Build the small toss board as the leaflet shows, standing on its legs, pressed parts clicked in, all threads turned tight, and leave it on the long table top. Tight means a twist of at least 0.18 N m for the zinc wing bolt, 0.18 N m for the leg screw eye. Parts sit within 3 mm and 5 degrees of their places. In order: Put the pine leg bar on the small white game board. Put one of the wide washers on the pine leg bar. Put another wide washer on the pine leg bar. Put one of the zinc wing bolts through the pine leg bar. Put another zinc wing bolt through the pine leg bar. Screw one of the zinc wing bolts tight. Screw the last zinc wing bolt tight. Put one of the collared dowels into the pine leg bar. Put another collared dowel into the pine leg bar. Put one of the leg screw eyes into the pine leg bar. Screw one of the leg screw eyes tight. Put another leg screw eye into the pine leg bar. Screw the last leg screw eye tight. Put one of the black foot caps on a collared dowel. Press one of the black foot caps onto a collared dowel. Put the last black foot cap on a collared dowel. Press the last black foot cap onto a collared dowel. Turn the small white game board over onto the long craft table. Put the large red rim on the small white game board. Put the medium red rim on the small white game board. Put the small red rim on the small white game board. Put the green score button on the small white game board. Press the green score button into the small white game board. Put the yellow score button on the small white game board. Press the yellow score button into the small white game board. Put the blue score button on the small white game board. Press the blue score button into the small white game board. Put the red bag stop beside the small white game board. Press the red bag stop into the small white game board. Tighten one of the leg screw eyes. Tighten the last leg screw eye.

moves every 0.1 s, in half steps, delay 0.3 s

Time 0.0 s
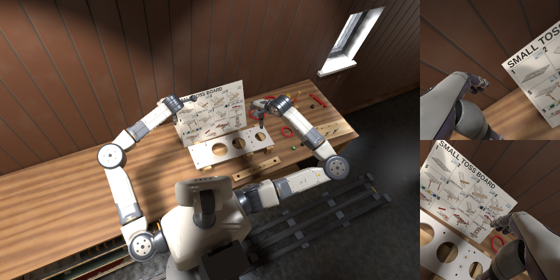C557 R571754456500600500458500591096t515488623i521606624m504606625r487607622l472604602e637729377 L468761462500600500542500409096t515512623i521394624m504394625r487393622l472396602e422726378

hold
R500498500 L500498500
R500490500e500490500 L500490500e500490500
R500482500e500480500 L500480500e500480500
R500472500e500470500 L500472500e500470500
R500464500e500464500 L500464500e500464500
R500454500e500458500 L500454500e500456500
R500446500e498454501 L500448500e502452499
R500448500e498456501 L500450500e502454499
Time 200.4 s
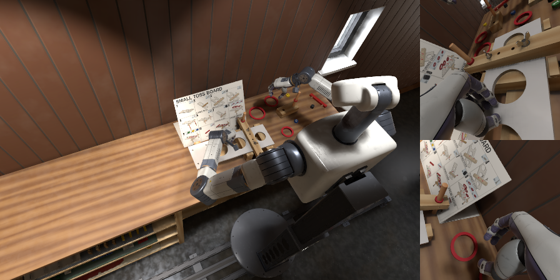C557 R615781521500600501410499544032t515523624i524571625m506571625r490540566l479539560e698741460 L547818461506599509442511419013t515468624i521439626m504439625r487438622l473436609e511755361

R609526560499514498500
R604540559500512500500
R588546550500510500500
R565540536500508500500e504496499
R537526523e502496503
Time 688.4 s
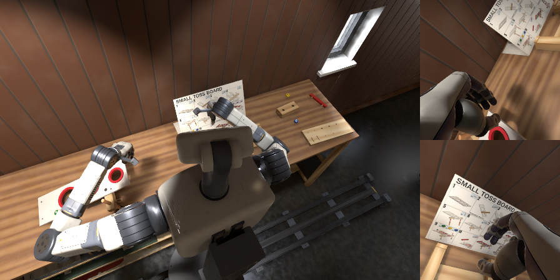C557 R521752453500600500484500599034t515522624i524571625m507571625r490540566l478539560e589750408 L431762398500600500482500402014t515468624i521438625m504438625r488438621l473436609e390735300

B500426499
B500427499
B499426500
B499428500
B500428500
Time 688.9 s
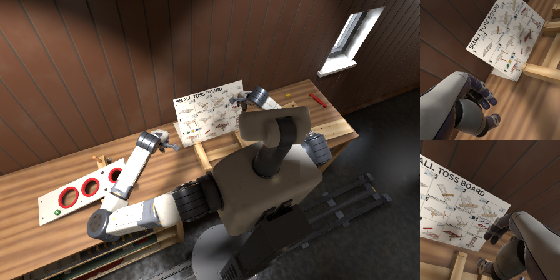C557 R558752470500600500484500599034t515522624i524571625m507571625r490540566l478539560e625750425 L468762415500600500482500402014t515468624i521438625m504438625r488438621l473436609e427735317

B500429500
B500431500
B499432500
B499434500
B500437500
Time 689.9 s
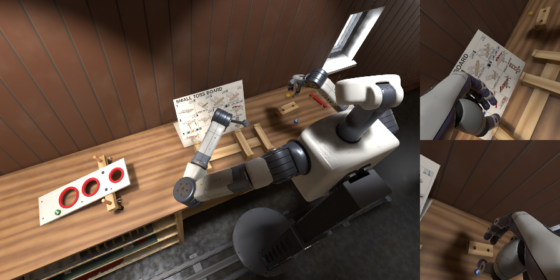C557 R627752502500600500484500599034t515522624i524571625m507571625r490540566l478539560e695750457 L537762447500600499482499402014t515468624i521438625m504438625r488438621l473436609e496735349

B500456500
B500461500
B500465500
B500469500
B500473500
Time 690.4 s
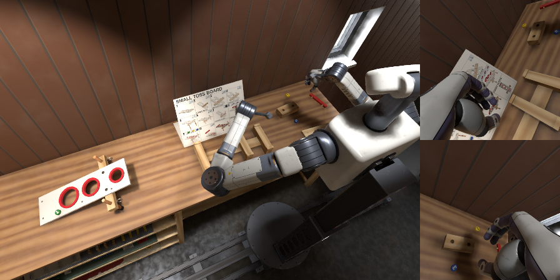C557 R651752513500600500484500599034t515522624i524571625m507571625r490540566l478539560e720750468 L561762458500600499482499402014t515468624i521438625m504438625r488438621l473436609e521735361

B500478500
B500482500
B500487500
B500492500
hold
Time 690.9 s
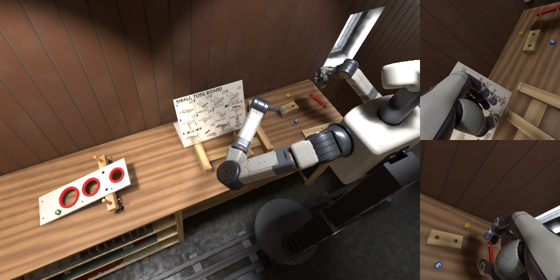C557 R665752519500600500484500599034t515522624i524571625m507571625r490540566l478539560e735750475 L575762465500600499482499402014t515468624i521438625m504438625r488438621l473436609e536735368

hold
hold
hold
hold
hold
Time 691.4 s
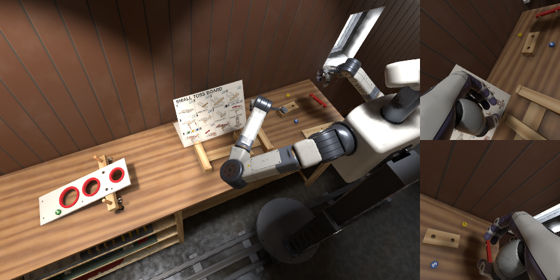C557 R667752520500600500484500599034t515522624i524571625m507571625r490540566l478539560e738750477 L577762466500600499482499402014t515468624i521438625m504438625r488438621l473436609e540735370

hold
hold
hold
R500506500e500506500 L500506500e500506500
R500520500e500520500 L500520500e500520500
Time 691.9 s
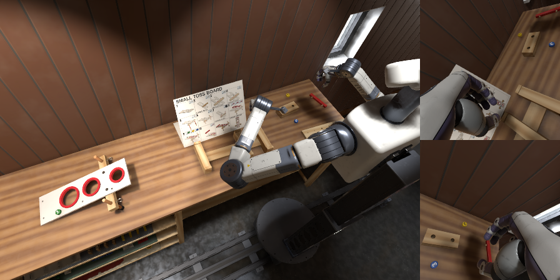C557 R667752520500600500484500599034t515522624i524571625m507571625r490540566l478539560e738750477 L577762466500600499482499402014t515468624i521438625m504438625r488438621l473436609e540735370

R500538500e502536499 L500538500e500536500
R500550500e502546496 L500550500e502546499
R500556500e504548495 L500556500e502548496
R500552500e502546496 L500552500e502546499
R500544500e500544500 L500544500e500544500
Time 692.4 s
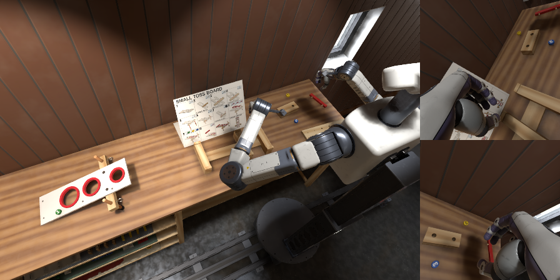C557 R667758520500600500484500599034t515522624i524571625m507571625r490540566l478539560e738754477 L577768466500600499482499402014t515468624i521438625m504438625r488438621l473436609e540739369

R500542500e498544501 L500540500e500544500
R500542500e498544501 L500542500e500544500
R500538500e498542504 L500538500e498542501
R500526500e496536508 L500528500e498536504
hold
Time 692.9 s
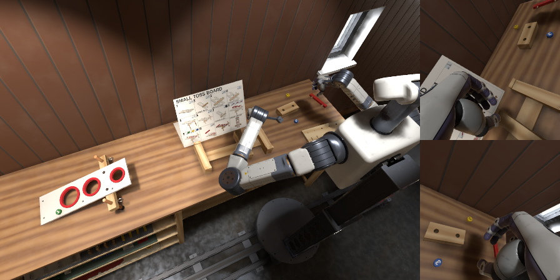C557 R667770520500600500484500599034t515522624i524571625m507571625r490540566l478539560e739766476 L577780466500600500482500402014t515468624i521438625m504438625r488438621l473436609e540751369

R500502500
hold
hold
hold
hold
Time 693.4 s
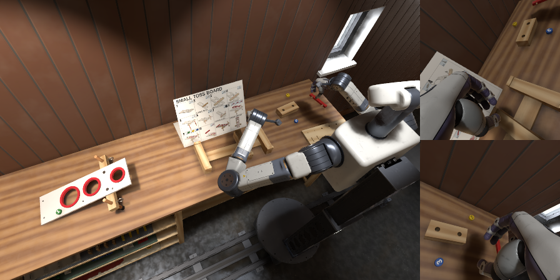C557 R667775520500600500484500599034t515522624i524571625m507571625r490540566l478539560e738772477 L577785466500600499482500402014t515468624i521438625m504438625r488438621l473436609e540758370

hold
R499502503t500498500i500502500m500502500
R497512514t500497500i500503500m500503500 L500500500
R493526529
R487548552
R480566571
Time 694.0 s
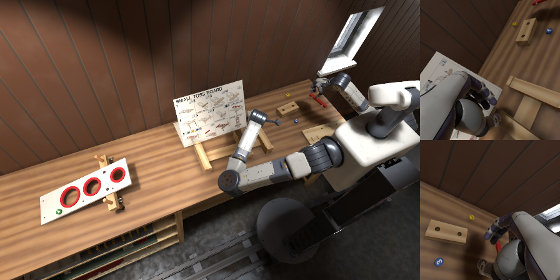C557 R667775521500600500484500599035t515521624i524572625m507572625r490540566l478539560e738772477 L577785466500600499482499402014t515468624i521438625m504438625r488438621l473436609e540758370

R478578582
R476580588
R476580588
R476578588
R476580588
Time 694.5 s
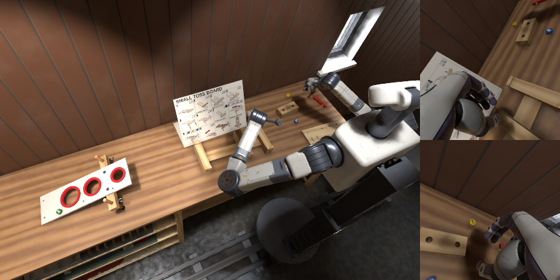C557 R663790537500600499484501599039t515519624i524574625m507574625r490540566l478539560e736774477 L577785466500600499482499402014t515468624i521438625m504438625r488438621l473436609e540758370

R476578588
R476580588
R478574582
R483558564
R489538541
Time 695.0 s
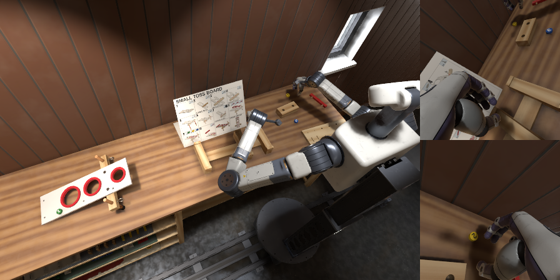C557 R657810559500600499484501599040t515519624i524574625m507574625r490540566l478539560e725773480 L577785466500600499482499402014t515468624i521438625m504438625r488438621l473436609e540758370

R494518521
hold
hold
R500500500
hold
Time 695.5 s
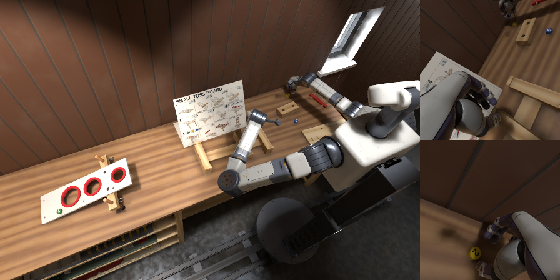C557 R654821571500600500484500599040t515519624i524574625m507574625r490540566l478539560e714771485 L577785466500600499482499402014t515468624i521438625m504438625r488438621l473436609e540758370

hold
hold
hold
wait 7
R500506500
R498514501
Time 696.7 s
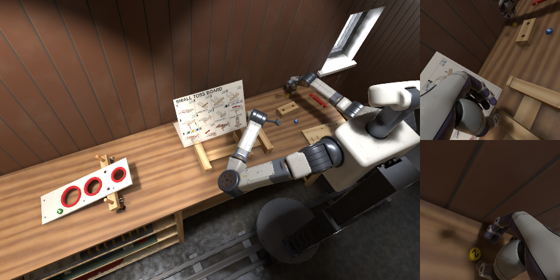C557 R654821571500600500484500599040t515519624i524574625m507574625r490540566l478539560e714771485 L577785466500600499482499402014t515468624i521438625m504438625r488438621l473436609e540758370

R497526499
R497532499
R497534499
R500530500
R500526500
R500522500
